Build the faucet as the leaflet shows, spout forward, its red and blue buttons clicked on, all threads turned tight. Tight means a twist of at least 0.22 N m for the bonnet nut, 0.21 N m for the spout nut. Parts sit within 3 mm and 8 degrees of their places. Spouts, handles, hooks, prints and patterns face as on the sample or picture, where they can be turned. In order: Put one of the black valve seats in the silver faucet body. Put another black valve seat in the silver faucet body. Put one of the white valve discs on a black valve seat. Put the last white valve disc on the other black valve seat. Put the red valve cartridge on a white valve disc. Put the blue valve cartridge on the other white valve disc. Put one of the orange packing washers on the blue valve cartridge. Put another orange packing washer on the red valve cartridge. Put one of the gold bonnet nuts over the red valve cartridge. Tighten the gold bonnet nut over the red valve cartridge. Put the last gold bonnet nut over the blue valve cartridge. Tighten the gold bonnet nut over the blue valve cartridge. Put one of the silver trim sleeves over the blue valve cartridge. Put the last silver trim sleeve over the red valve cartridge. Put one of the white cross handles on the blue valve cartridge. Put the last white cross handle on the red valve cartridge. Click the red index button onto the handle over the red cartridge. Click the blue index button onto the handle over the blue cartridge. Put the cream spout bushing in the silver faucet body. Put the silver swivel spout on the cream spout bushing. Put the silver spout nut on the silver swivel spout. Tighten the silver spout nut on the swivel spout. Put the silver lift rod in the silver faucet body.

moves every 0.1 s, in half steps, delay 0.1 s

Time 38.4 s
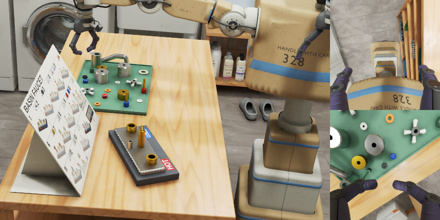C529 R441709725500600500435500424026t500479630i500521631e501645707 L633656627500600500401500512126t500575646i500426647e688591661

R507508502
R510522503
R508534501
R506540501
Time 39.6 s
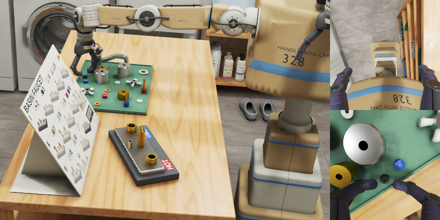C529 R441733725500600500435500424026t500479630i500521631e501666706 L633656627500600500401500512126t500575646i500426647e688591661

R506506501
hold
hold
hold
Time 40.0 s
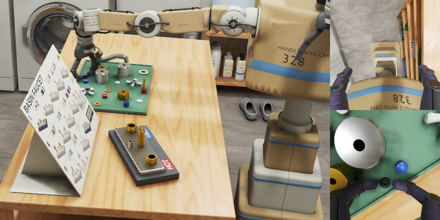C529 R442735725500600500435500424026t500479630i500521631e501667705 L633656627500600500401500512126t500575646i500426647e688591661

hold
hold
hold
hold
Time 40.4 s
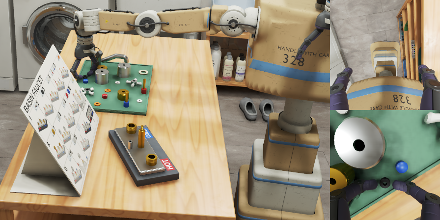C529 R442735725500600500435500424026t500479630i500521631e501667705 L633656627500600500401500512126t500575646i500426647e688591661

Rt500505500i500495500
hold
Ri500495500
Rt500503500i500495500
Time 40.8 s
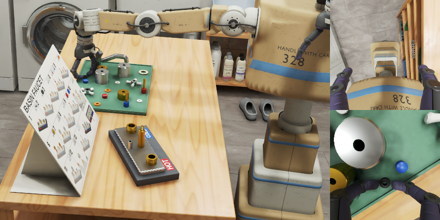C529 R441735725500600500435500424017t500483630i500517631e501667705 L633656627500600500401500512126t500575646i500426647e688591661

Ri500495500
Rt500500499i500497498
Rt500505496i500489493
Rt500510493i500482488
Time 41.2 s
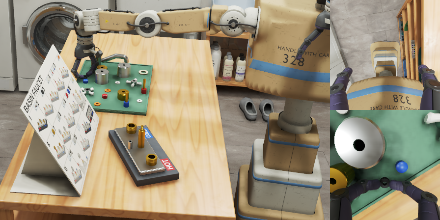C529 R442735725500600500435500424014t500483630i500514631e501667705 L633656627500600500401500512126t500575646i500426647e688591661

Rt500512493i500481488
Rt500513493i500480488
hold
hold
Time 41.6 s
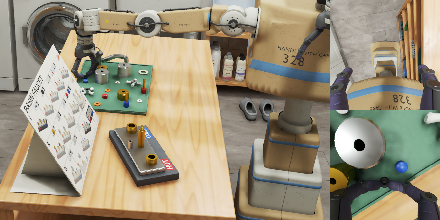C529 R442735725500600500435500424012t500484629i500513630e501667705 L633656627500600500401500512126t500575646i500426647e688591661

hold
R506478501
R506452501
R506424501e498430507
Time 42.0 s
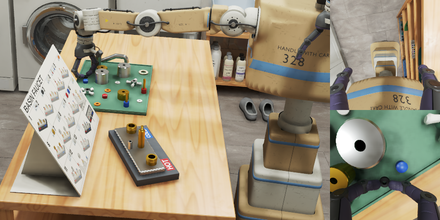C529 R441730725500600500435500424012t500484630i500513630e501661706 L633656627500600500401500512126t500575646i500426647e688591661

R508406497
R518414474500494500500
R532434446499486498500
R545460423499480498500e518418514
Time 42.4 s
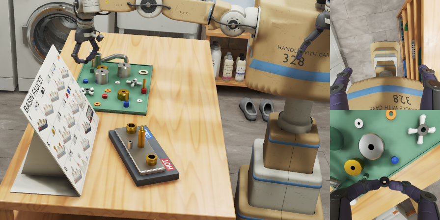C529 R443715721499600500437500422012t500484630i500513630e502643706 L633656627500600500401500512126t500575646i500426647e688591661

R552482410499476498500e524432542
R556488405500474500500e524444542
R554492406500474500500e522452519
R553498405499474498500e515460494
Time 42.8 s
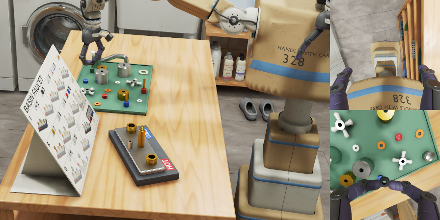C529 R454711699499600501454500411012t500484630i500513630e507629714 L633656627500600500401500512126t500575646i500426647e688591661

R555500401498474497500e508476484
R555502403499476498500e499492476
R553502405499476498500
R552502406499474498500
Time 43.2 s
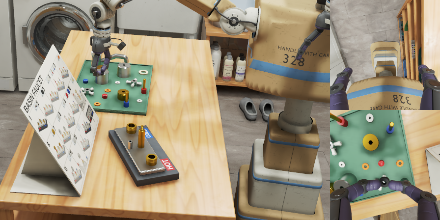C529 R464711681499600501469501405012t500484630i500513630e508625710 L633656627500600500401500512126t500575646i500426647e688591661

R552504406499474498500
R552506406498476497500
R550506404497476500500
R550508404497474500500
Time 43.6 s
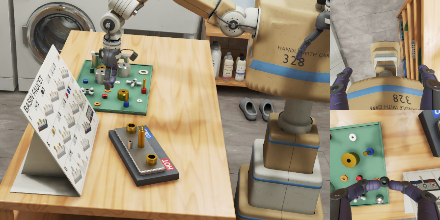C529 R475713657499600501490501401012t500484630i500513630e507626699 L633656627500600500401500512126t500575646i500426647e688591662

R550508404499474498500
R549508405499476498500
R550510404497476500500
R548512408497476500500
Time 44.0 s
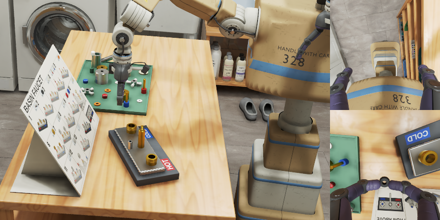C529 R486715636499600501508501400012t500484630i500513630e510625682 L633656627500600500401500512126t500575646i500426647e688591662

R546512415497476500500
R535512433497482500500
R525512453499488498500
R513508478
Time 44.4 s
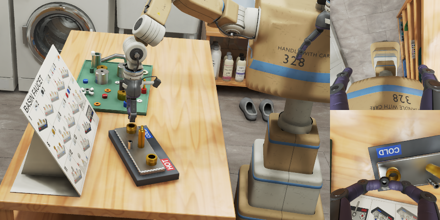C529 R493719622500600501521501402012t500484630i500513630e515625668 L633656627500600500401500512126t500575646i500426647e688591662

R506500495497498500500
R501496502
hold
hold
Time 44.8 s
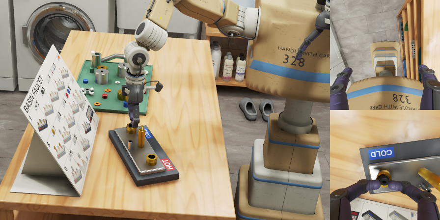C529 R494720620500600500523500403012t500484630i500513630e515626668 L633656627500600500401500512126t500575646i500426647e688591662

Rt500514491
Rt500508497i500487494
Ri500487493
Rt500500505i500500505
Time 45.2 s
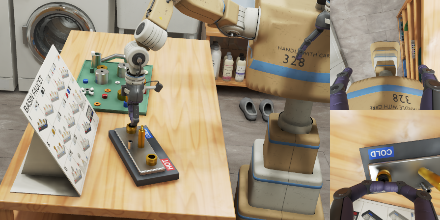C529 R494720620500600500523500403000t500492627i500503627e515626668 L633656627500600500401500512126t500575646i500426647e688591662

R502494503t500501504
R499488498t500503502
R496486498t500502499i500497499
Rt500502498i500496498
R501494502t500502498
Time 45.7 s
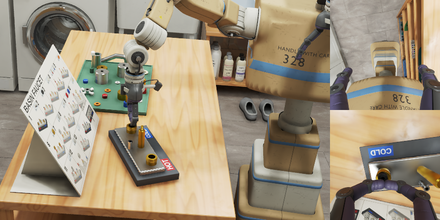C529 R493718619500600500523500403000t500492630i500505631e515625668 L633656627500600500401500512126t500575646i500426647e688591662

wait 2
Rt500500499i500500499
Rt500493500i500508500
Rt500487501i500515500
Rt500488500i500515500
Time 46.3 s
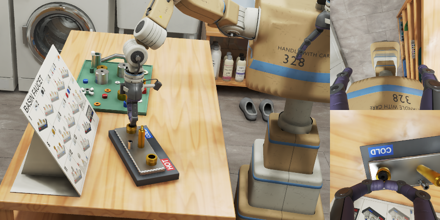C529 R493718619500600500523500403009t500485631i500511630e515625668 L633656627500600500401500512126t500575646i500426647e688591662

hold
Rt500498499
hold
hold
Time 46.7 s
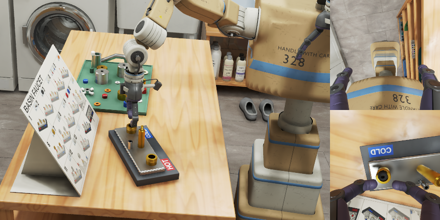C529 R493718619500600500523500403026t500479630i500521630e515625668 L633656627500600500401500512126t500575646i500426647e688591662

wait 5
R501496504
hold
hold
hold
R501478502t500491500i500509500
R503458500t500486506i500521513
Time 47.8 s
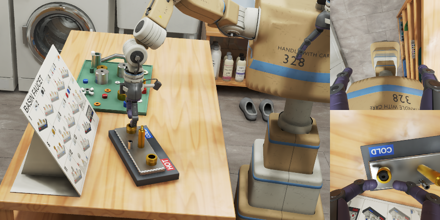C529 R493718620500600500523500403026t500478630i500521630e515625668 L633656627500600500401500512126t500575646i500426647e688591662

R504434499t500477515i500529516
R505420494t500471515i500529513
R512436463t500478509
R519472436
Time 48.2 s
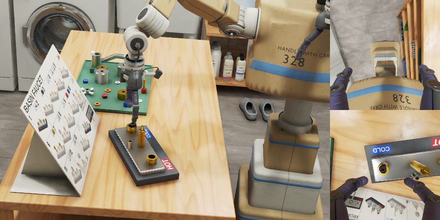C529 R493704618500600499523499403088t500449645i500553646e521619665 L633656627500600500401500512126t500575646i500426647e688591662

R520520437t500496500
R513556460
R505560484
R503544498
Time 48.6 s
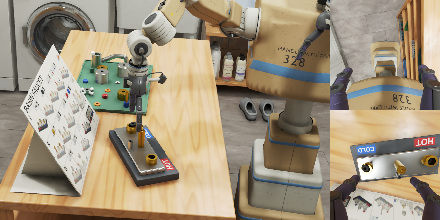C529 R496710606500600501523501403099t500442646i500558647e524626655 L633656626500600500401500512126t500575646i500426647e688591662

R505520504
hold
hold
R501498502
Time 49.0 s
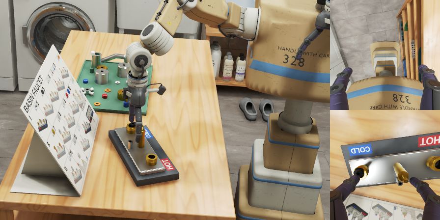C529 R496715606500600500523500403099t500442646i500558647e523627655 L633656627500600500401500512126t500575646i500426647e688591662

hold
hold
R502500503
R502504503
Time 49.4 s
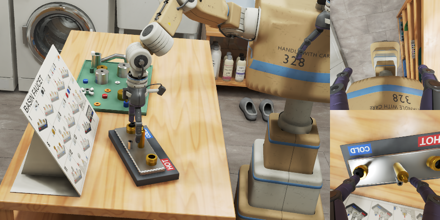C529 R496715606500600500523500403099t500442646i500558647e523627655 L633656627500600500401500512126t500575646i500426647e688591662

R504508502
R504508502
R502506503
R502510503
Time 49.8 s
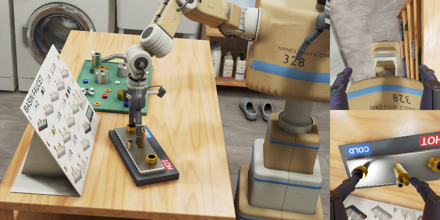C529 R496717606500600500523500403100t500441646i500558647e523628655 L633656627500600500401500512126t500575646i500426647e688591662

R501514504
R501518504
R501498502500500500500
R501496504497500500500t500502501
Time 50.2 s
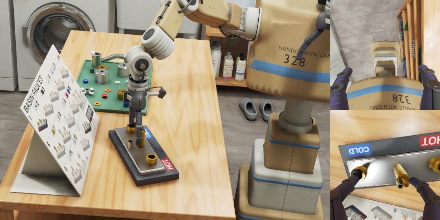C529 R497717606499600503523503403101t500440646i500558647e524629652 L633656627500600500401500512126t500575646i500426647e688591662

hold
hold
hold
Rt500502500
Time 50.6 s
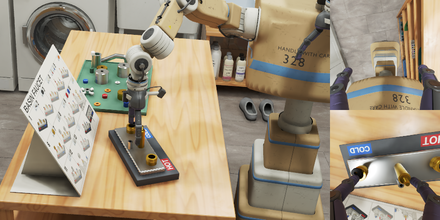C529 R496717606499600502523502403101t500440646i500558647e523628654 L633656627500600500401500512126t500575646i500426647e688591662

hold
R502494503496500498500
R502486503
R502486503
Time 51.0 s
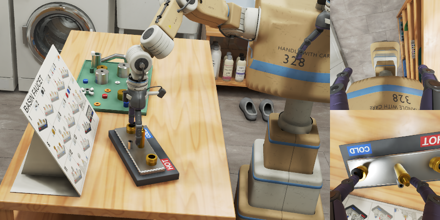C529 R496716606500600500523500403099t500442646i500558647e522628655 L633656627500600500401500512126t500575646i500426647e688591662

hold
Rt500499500
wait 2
R503498500
R502500499
